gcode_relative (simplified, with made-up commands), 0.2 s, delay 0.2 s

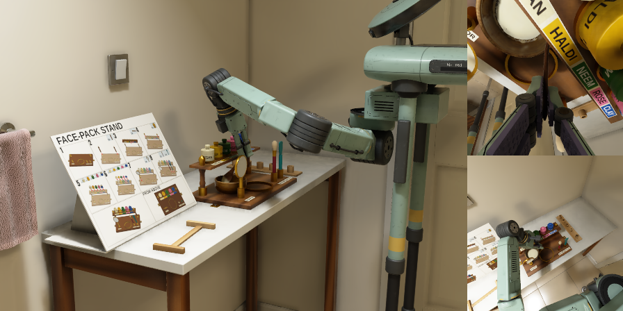R 587 132 930, -17 -38 -91, 80 -60 10, 4. Base. Camera -208 1742 1324, 45 -87 -22, -89 -46 0

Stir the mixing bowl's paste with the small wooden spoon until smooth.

G91 G1 X-0.3 Y9.8 Z-4.2 A4.4 B1.7 C2.8 S0.2
